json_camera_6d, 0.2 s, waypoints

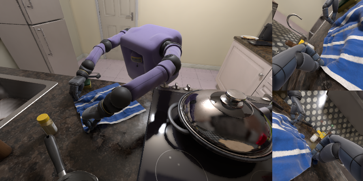R -315 34 651, -15 99 7, -18 4 -98, 0, tips 17 35 106, 26 43 107, 7 43 107. L -180 143 506, -21 86 47, 97 23 1, 0, tips 17 -41 104, 26 -38 105, 7 -38 106. Camera 430, 1 -79 -61
{"right": {"position": [-0.315, 0.034, 0.651], "rotation": [0.971, 0.164, -0.175, -0.184, 0.042, -0.982], "gripper": 0.000, "thumb": [0.017, 0.035, 0.106], "index": [0.026, 0.043, 0.107], "middle": [0.007, 0.043, 0.107]}, "left": {"position": [-0.180, 0.143, 0.506], "rotation": [0.104, -0.463, 0.880, 0.973, 0.232, 0.007], "gripper": 0.000, "thumb": [0.017, -0.041, 0.104], "index": [0.026, -0.038, 0.105], "middle": [0.007, -0.038, 0.106]}}

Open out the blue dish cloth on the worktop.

{"right": {"position": [-0.315, 0.032, 0.654], "rotation": [0.971, 0.165, -0.175, -0.184, 0.042, -0.982], "gripper": 0.000, "thumb": [0.017, 0.032, 0.104], "index": [0.026, 0.053, 0.106], "middle": [0.007, 0.054, 0.107]}, "left": {"position": [-0.170, 0.152, 0.494], "rotation": [0.056, -0.449, 0.892, 0.971, 0.233, 0.057], "gripper": 0.000, "thumb": [0.018, -0.031, 0.104], "index": [0.026, -0.052, 0.105], "middle": [0.007, -0.053, 0.107]}}
